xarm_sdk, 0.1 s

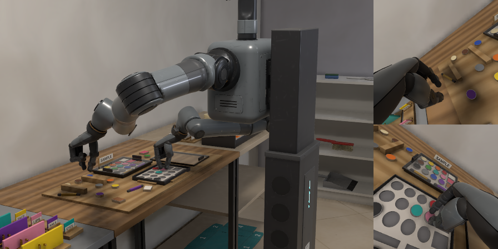R 433 -79 39, -1 9 -100, 100 -4 -2, 0, tips 16 34 124, 24 55 126, 6 45 63, -14 42 57. L 484 303 129, 1 0 -100, -100 -9 -1, 3, tips 17 -32 124, 25 -60 125, 6 -44 75, -13 -40 67. Base. Camera -609 1495 611, 50 -84 -21, -86 -51 -1
right.set_servo_cartesian([433.0, -79.1, 39.0, -179.0, -4.9, 87.8])
right.set_gripper_position(0)
right.move_thumb(15.9, 33.7, 124.0)
right.move_index(24.2, 55.2, 125.6)
right.move_middle(5.6, 45.3, 63.4)
right.move_ring(-13.5, 42.3, 56.6)
left.set_servo_cartesian([484.1, 303.2, 129.4, -179.6, 0.1, -84.7])
left.set_gripper_position(28)
left.move_thumb(17.0, -32.3, 123.8)
left.move_index(24.7, -60.3, 124.6)
left.move_middle(5.6, -43.6, 74.7)
left.move_ring(-13.1, -40.2, 66.6)
base.move(0.0, 0.0, 0.0)

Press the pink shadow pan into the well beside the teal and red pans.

right.set_servo_cartesian([432.5, -79.5, 21.2, -178.8, -4.8, 87.8])
right.move_thumb(18.3, 46.5, 120.2)
right.move_index(23.2, 42.1, 120.2)
right.move_middle(5.6, 45.3, 63.3)
right.move_ring(-13.3, 41.6, 57.2)
left.set_servo_cartesian([484.4, 303.1, 129.2, -179.6, 0.1, -84.7])
left.set_gripper_position(26)
left.move_thumb(17.1, -32.1, 123.8)
left.move_index(24.5, -59.7, 124.7)
left.move_middle(5.6, -43.7, 74.8)
left.move_ring(-13.1, -40.2, 66.7)
